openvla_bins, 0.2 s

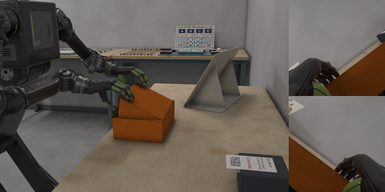R -80 26 1107, 63 75 21, 78 -59 -21, 55, tips 15 16 125, 20 89 126, 4 83 125, -13 84 121, -27 83 109. L -31 -29 1301, 54 83 -10, -71 52 47, 50, tips 15 -19 124, 21 -87 126, 4 -80 125, -13 -80 122, -28 -82 109. Base. Camera 434, -2 -97 -25

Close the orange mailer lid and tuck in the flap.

126 135 131 126 131 114 102 128 129 128 128 128 128 128 127 127 128 128 128 128 128 128 125 135 130 124 132 116 89 128 128 128 128 129 128 128 128 128 128 128 128 128 130 128 128 128 128
